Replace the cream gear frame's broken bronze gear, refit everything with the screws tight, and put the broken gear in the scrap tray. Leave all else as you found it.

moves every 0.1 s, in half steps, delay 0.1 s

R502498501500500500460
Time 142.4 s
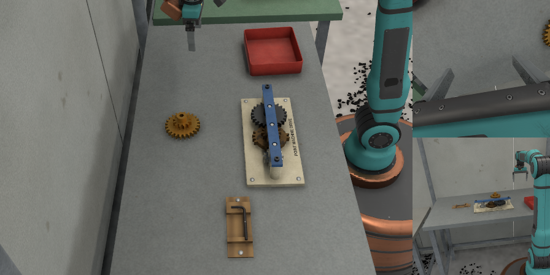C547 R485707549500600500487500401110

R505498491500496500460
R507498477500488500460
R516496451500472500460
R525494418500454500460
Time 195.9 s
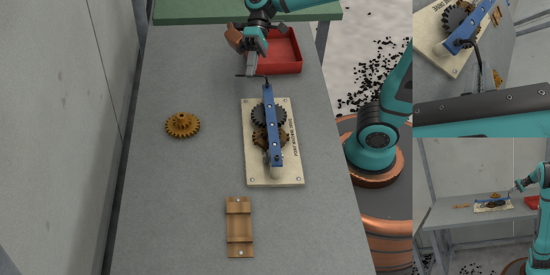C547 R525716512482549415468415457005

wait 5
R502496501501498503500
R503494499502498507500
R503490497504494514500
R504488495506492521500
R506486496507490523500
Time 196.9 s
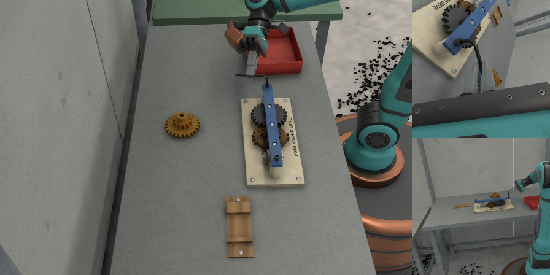C547 R525715512481550415471415456005

R506486496506490525500
R506484496506492521500
R503484497504494514500
R503484499502496507500
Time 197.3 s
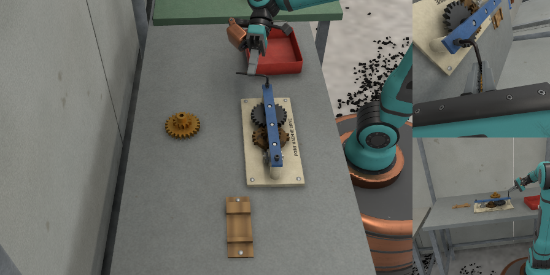C547 R526713511479550416485414452005

R502486501
R502488501
R502490501
R503492499
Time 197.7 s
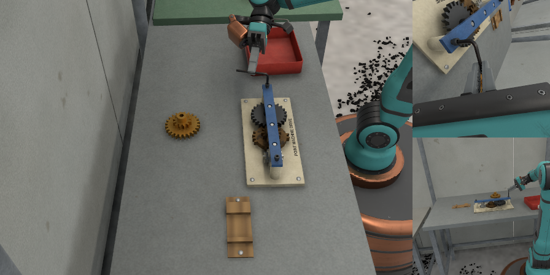C547 R526711511479550416489414451005

hold
hold
hold
R500492500
R501484496501500503500
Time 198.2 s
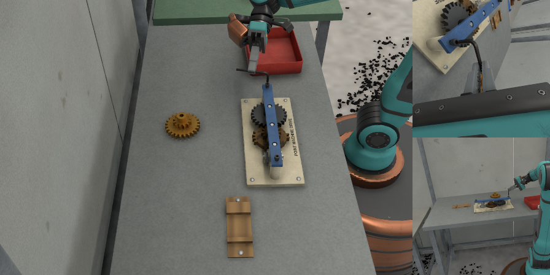C547 R526711511479550416489414451005

R500478481508498509500
R498474460515494520500
R494482427527488534500
R491492398537482548500
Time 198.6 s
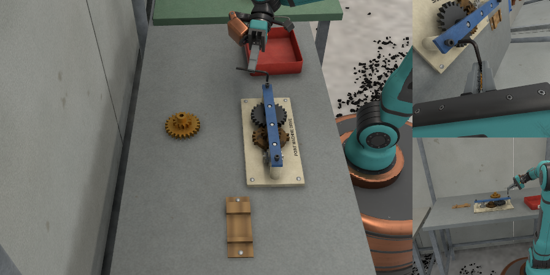C547 R526708507478553418495416446005

R491500379543476554500
R489506372547474555500
R490508370550470554500
R490508370550468552500
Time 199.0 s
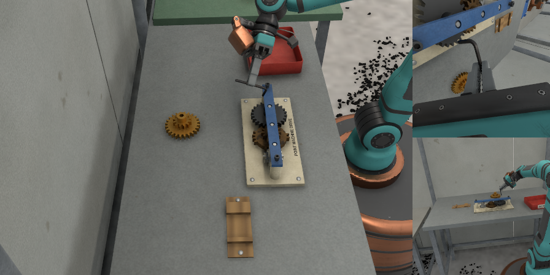C547 R524708491472563428521431431005

R490508370551466550500
R490508370553464549500
R490508369556462548500
R490508364559460545500
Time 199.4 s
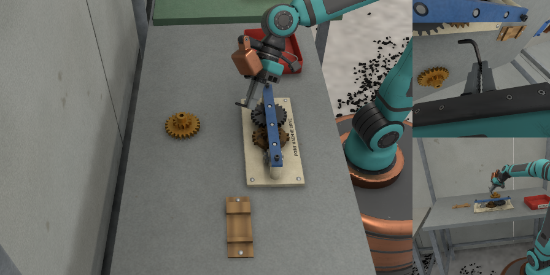C547 R521710467463575444553468422005

R490508358562456541500
R489508353565454538500
R488508349569450535500
R488508349570448531500
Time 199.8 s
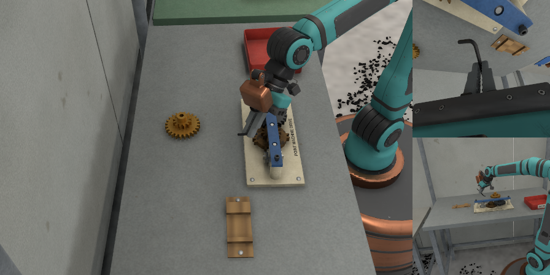C547 R520712447457581461572505431005

R488508349571448527500
R490510351573448522500
R490510358572450517500
R492522377561456512500
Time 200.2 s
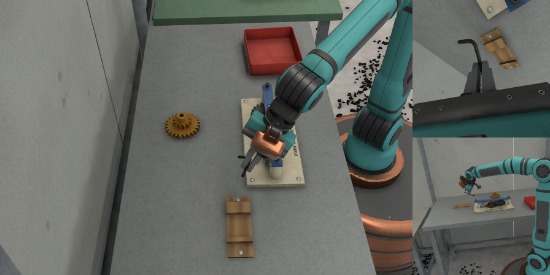C547 R517714419452586485585542469005

R494536403548466507500
R498556441532478504500
R502572469
R501580490506494502500
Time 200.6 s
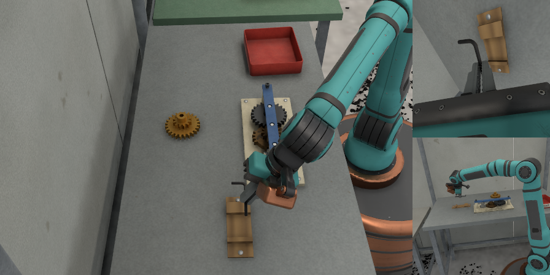C547 R516721404450586499586550498005

R503582499
R501568503
R501550503
R501526503
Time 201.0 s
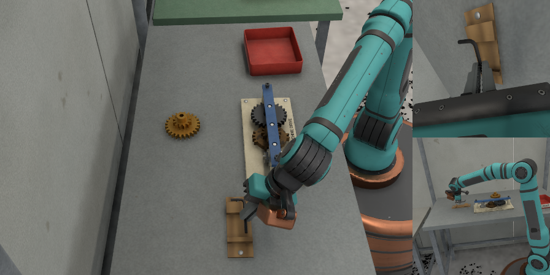C547 R516733403449586500586551501005

hold
R504502501
hold
R502498501
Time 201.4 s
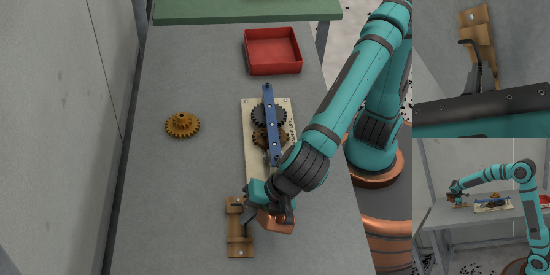C547 R516736403449586499586551500005

hold
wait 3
R501494503
hold
hold
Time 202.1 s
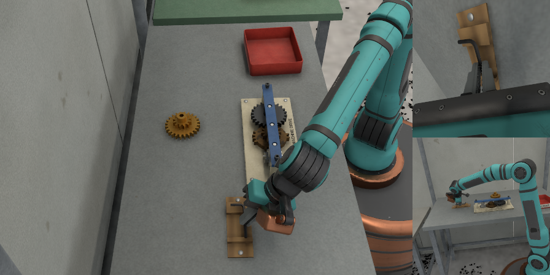C547 R516736403449586499586551500005

hold
R502498501
R502500501
R504504501
R504508501
R503510503
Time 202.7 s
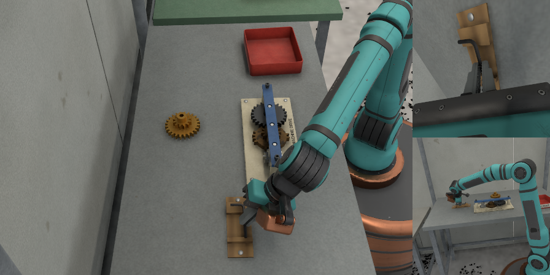C547 R516737403449586499586551500005

R501510503
R501508503
hold
R502502501
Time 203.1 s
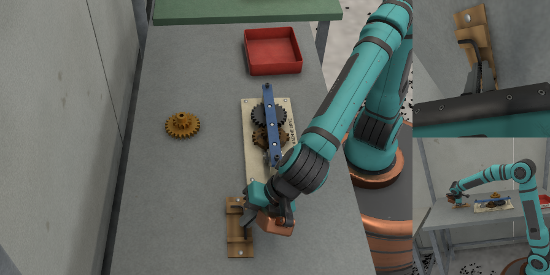C547 R516739403449586499586551500005

hold
hold
hold
R501498503500500500510
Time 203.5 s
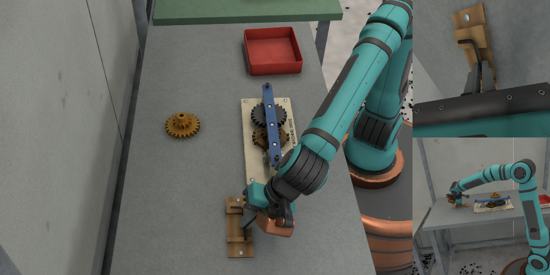C547 R516739403449586499586551500005

R501498503500500500509
hold
hold
R504496501
R506494502
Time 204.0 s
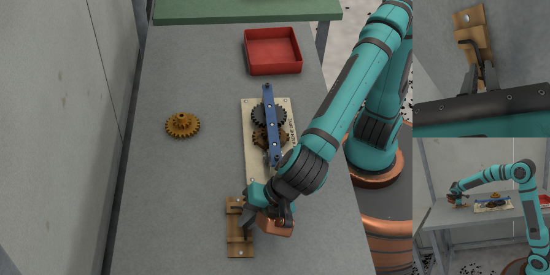C547 R516739403449586499586551500014

R508488501
R512470502
R518450502
R525418502
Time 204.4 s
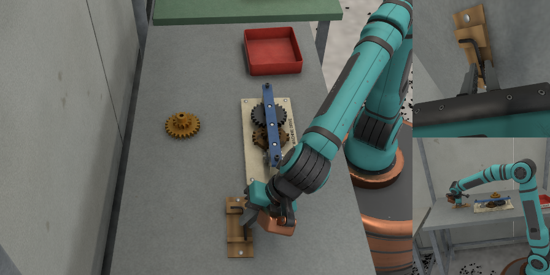C547 R517737403449586499586551500014

R527396502500502500500
R525388506494512498500
R525400514485528493500
R523428526472554489500
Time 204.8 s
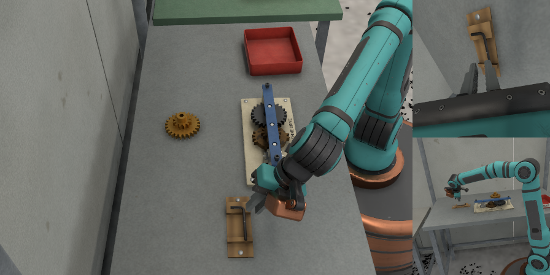C547 R520722404450586500586550497014

R524454537459578484500
R525480546451600482500
R525492552447614481500
R526496555448622479500
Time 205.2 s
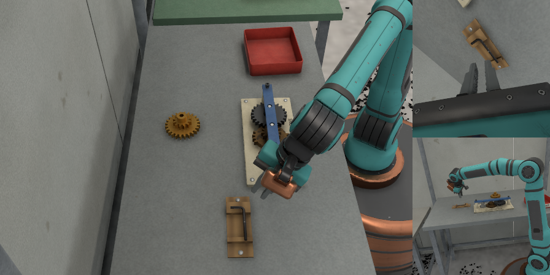C547 R525715410459591500574534442014

R526498557451626478500
R526500555454628479500
R526500557459628478500
R528498555463630477500
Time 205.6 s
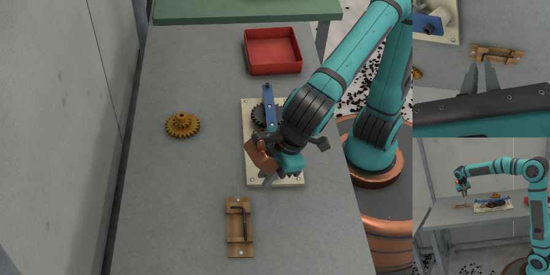C547 R528715419471596500518505402014

R528498557468632477500
R526498555473632479500
R526498555478632478500
R526498555482634479500
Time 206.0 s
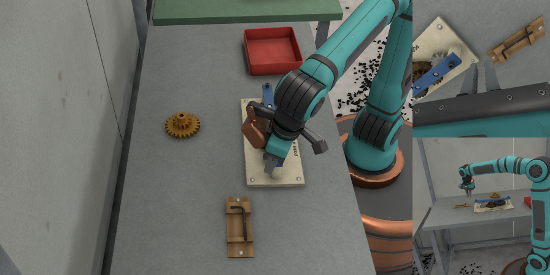C547 R532715427482598500454491412014

R526498555484634478500
R525500552490626480500
R522500547494612481500
R518502535496586486500
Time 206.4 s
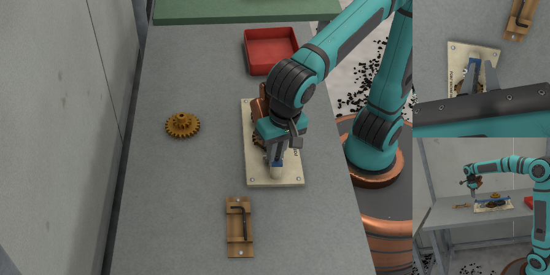C547 R536715436494600500406494467014

R513504525499558489500
R508502515500532494500
hold
R503498503
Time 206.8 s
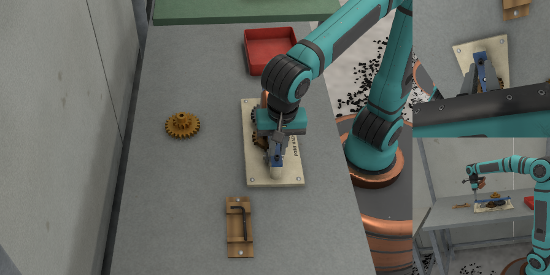C547 R538716440500600500400500499014

hold
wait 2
R502500501500500500508
R502504501
R502510501
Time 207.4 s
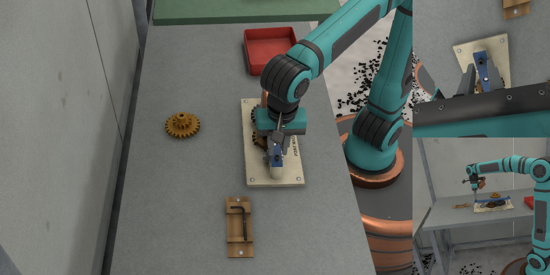C547 R538717440500600500400500500022

R502514501
R501518503
R501518503
R501516503
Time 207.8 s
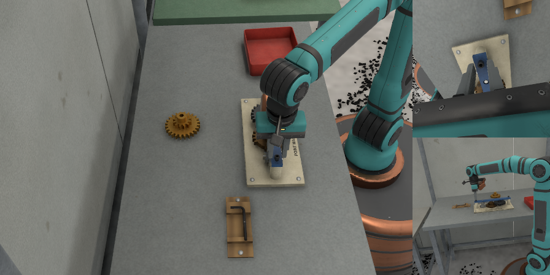C547 R538719440500600500400500500022

R504510501
R504504501
hold
hold
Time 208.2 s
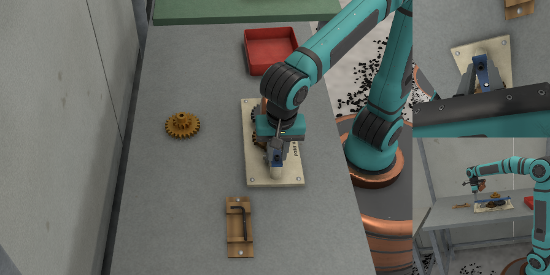C547 R538721440500600500400500500022

R502498501499500502478
hold
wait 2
R501496503500498500500
R501496503500488500500
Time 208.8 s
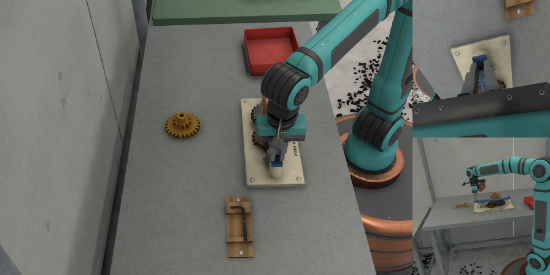C547 R538721440500600500400500500012

R501494503500478500500
R501488503500466500500
R499478502500462500500
R495466503500470500500
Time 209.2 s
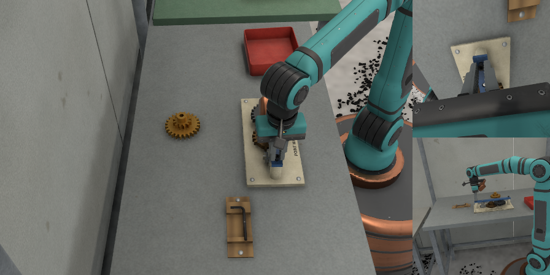C547 R538721440500600500400500490012

R485460501
R458464501499502502500
R428474502499516502500
R398492503500528500500
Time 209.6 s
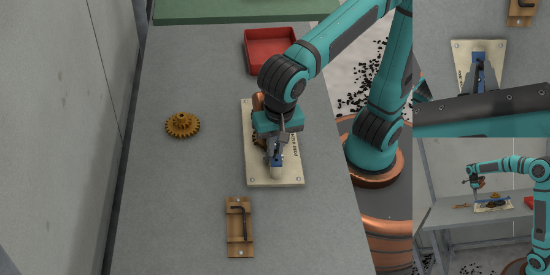C547 R535715440500600500402500478012

R382508501500532500500
R392532501500530500500
R417552502499522502500
R453574503499514502500
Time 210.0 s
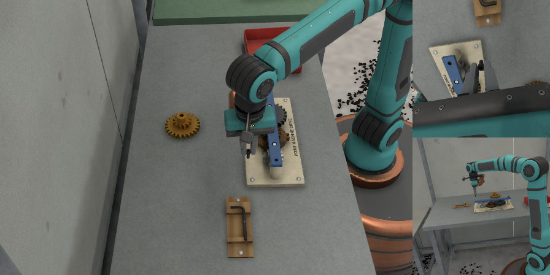C547 R518716440501600500400501494012

R480584504
R495584503
R501572503
R502552501
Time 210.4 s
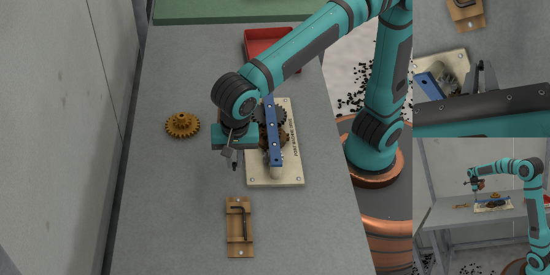C547 R511729440500600500400500500012

R502532501
R502516501
R501506503
R501502503
